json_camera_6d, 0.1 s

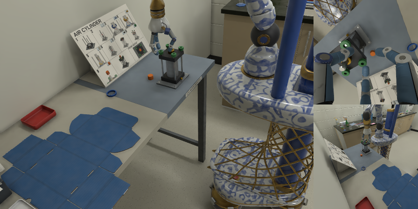R 20 -246 1229, 10 79 61, -98 -1 18, 50, tips 0 -36 147, 27 16 147, -27 16 147. Base. Camera 1580, -10 -78 -61
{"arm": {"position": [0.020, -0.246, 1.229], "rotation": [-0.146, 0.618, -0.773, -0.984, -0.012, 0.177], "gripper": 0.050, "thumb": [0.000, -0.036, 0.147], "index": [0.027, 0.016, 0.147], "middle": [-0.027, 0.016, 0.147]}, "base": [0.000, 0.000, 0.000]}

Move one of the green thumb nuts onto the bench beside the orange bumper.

{"arm": {"position": [0.018, -0.255, 1.241], "rotation": [-0.299, 0.608, -0.736, -0.949, -0.109, 0.296], "gripper": 0.039, "thumb": [0.000, -0.028, 0.147], "index": [0.023, 0.013, 0.147], "middle": [-0.023, 0.013, 0.147]}, "base": [0.000, 0.000, 0.000]}
